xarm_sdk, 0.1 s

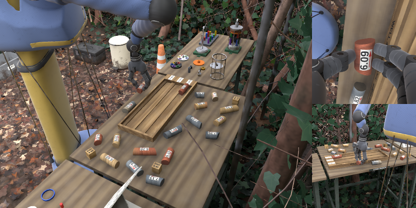R 472 -72 66, 9 -3 -100, 93 -36 9, 28, tips 0 -25 176, 15 25 178, -15 25 178. Base. Camera 605 -1410 953, -3 79 -61, 100 1 -4
arm.set_servo_cartesian([472.4, -71.5, 65.5, 174.8, -0.4, 68.7])
arm.set_gripper_position(155)
arm.move_thumb(0.0, -25.4, 175.5)
arm.move_index(15.2, 24.9, 177.8)
arm.move_middle(-15.2, 24.9, 177.7)
base.move(0.0, 0.0, 0.0)

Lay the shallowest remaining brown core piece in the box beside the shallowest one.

arm.set_servo_cartesian([480.5, -73.3, 87.9, 175.1, -0.2, 66.5])
arm.set_gripper_position(73)
arm.move_thumb(0.0, 0.5, 164.5)
arm.move_index(15.2, 4.5, 170.5)
arm.move_middle(-15.2, 4.7, 170.2)
